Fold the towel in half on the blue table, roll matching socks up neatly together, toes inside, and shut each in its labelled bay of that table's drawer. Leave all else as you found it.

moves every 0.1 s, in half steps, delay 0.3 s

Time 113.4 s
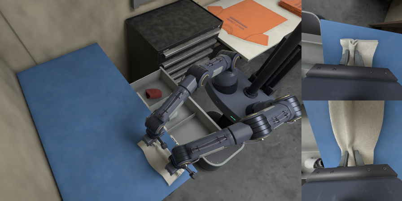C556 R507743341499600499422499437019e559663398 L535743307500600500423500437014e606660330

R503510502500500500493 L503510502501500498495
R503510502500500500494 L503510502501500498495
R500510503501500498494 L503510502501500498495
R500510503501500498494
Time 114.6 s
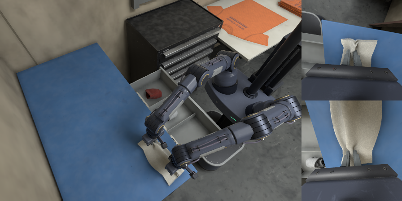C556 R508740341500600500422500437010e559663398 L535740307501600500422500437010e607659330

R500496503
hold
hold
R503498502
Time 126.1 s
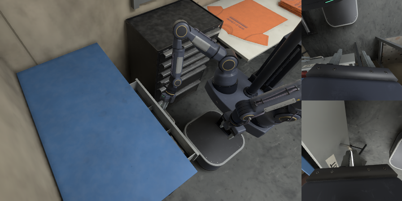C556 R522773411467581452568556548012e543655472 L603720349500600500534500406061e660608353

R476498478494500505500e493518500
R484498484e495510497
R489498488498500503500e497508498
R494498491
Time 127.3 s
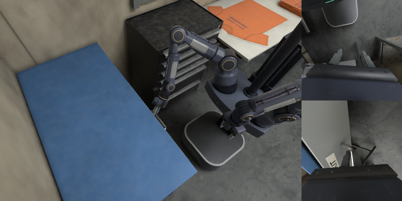C556 R510773403461576447563564545012e540660471 L603720349501600500534500406061e660608353

R499498494
R499498494
hold
R499498494
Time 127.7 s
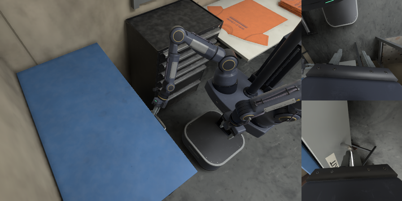C556 R509773402461575447563564545012e540660470 L603720349501600500534500406061e660608353

R499498494
R497498493
hold
R495498494
hold
R493498493
R493498493499500502516
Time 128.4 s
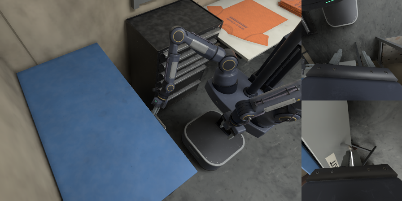C556 R509773402461576448563563545012e540660470 L603720349500600500534500406061e660608353

hold
R495498494
R501500496
hold
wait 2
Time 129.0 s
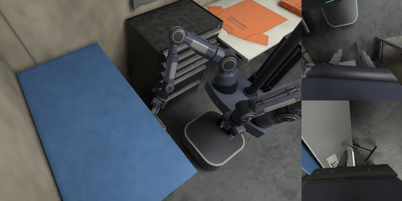C556 R508773401461575447563564545028e540661470 L603720349501600500534500406061e660608353

hold
hold
R507490507499500502505
R514480515500500500518
R525464527
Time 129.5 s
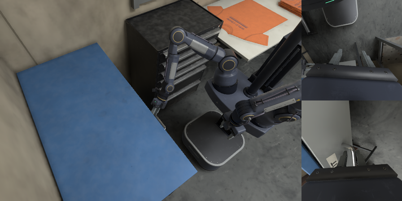C556 R508773401461575447563564544028e540661470 L603720349501600500534500406061e660608353

R536450540501500498536
R548438553502500497500
R555432561503500495524
R560432561505500493500
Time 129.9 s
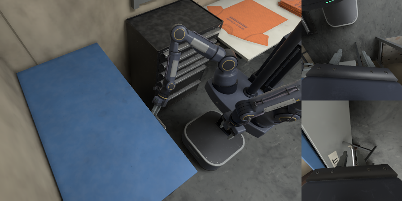C556 R512768405461575447563564544039e544654474 L603720349501600500534500406061e660608353

R559438558506500492500
R547452545505500493500
R533468530503500495500
R517486514
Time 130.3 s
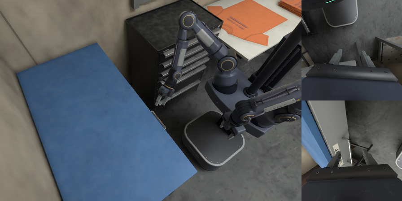C556 R521756416463578449565561546070e554642482 L603720349501600500534500406061e660608353

R507494505
hold
hold
hold
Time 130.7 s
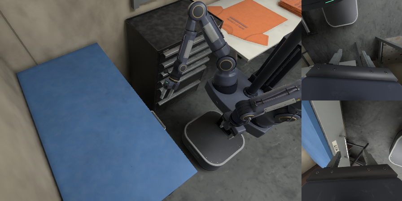C556 R528749423466580451567557547070e564634487 L603720349501600500534500406061e660608353

hold
hold
hold
hold
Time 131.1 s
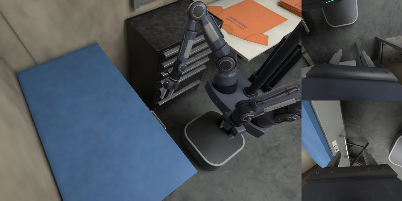C556 R528749423466580451567557547070e564634487 L603720349501600500534500406061e660608353

hold
hold
hold
hold
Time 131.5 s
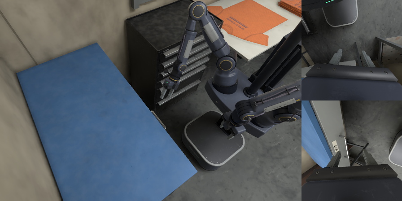C556 R528749423466580451567557547070e564634487 L603720349501600500534500406061e660608353

done
